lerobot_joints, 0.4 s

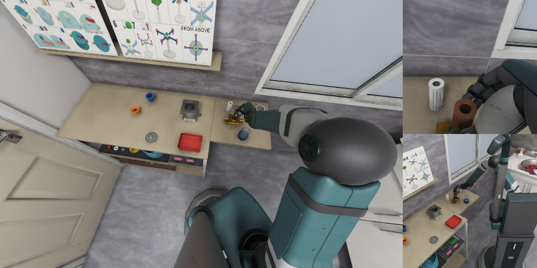R joints -56 35 112 -13 44, 370 528 101, -19 46 -86, 92 38 0, 39, tips 15 19 124, 21 73 126, 4 72 125. Torso joints 628. Base. Head 61 64. Camera -30 228 739, 21 39 -90, 88 -48 0
{"j1.pos": -56.4, "j2.pos": 34.9, "j3.pos": 111.6, "j4.pos": -12.8, "j5.pos": 44.1, "grip.pos": 40, "thumb_x.pos": 15.0, "thumb_y.pos": 19.0, "thumb_z.pos": 124.3, "index_x.pos": 21.2, "index_y.pos": 72.8, "index_z.pos": 125.8, "middle_x.pos": 4.2, "middle_y.pos": 72.4, "middle_z.pos": 125.2, "t1.pos": 628.4, "forward.pos": 0.0, "left.pos": 0.0, "turn_left.pos": 0.0, "pan.pos": 61.5, "tilt.pos": 63.8}

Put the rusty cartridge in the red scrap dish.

{"j1.pos": -56.5, "j2.pos": 35.3, "j3.pos": 111.5, "j4.pos": -13.2, "j5.pos": 44.2, "grip.pos": 25, "thumb_x.pos": 15.1, "thumb_y.pos": 25.3, "thumb_z.pos": 124.3, "index_x.pos": 21.2, "index_y.pos": 62.6, "index_z.pos": 125.8, "middle_x.pos": 4.3, "middle_y.pos": 64.3, "middle_z.pos": 125.2, "t1.pos": 628.4, "forward.pos": 0.1, "left.pos": 0.0, "turn_left.pos": 0.0, "pan.pos": 61.4, "tilt.pos": 63.8}
